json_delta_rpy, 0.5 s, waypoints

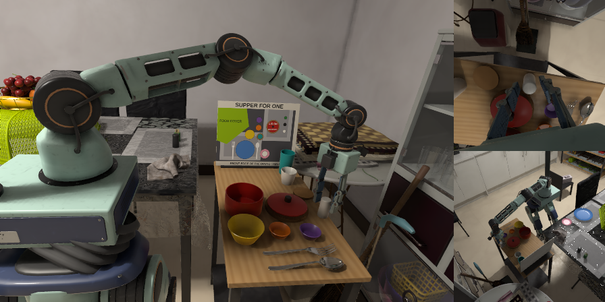R 145 -653 796, 0 1 -100, -91 -42 0, 52. Base. Camera -494 -247 1248, 91 -12 -41, -10 -99 6

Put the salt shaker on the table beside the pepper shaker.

{"arm": {"position": {"x": -0.2, "y": -0.1, "z": -7.8}, "rotation": {"roll": -0.1, "pitch": 0.0, "yaw": 0.0}, "grip": 0.13}, "base": {"forward": -0.2, "left": 0.0, "turn_left": 0.0}}
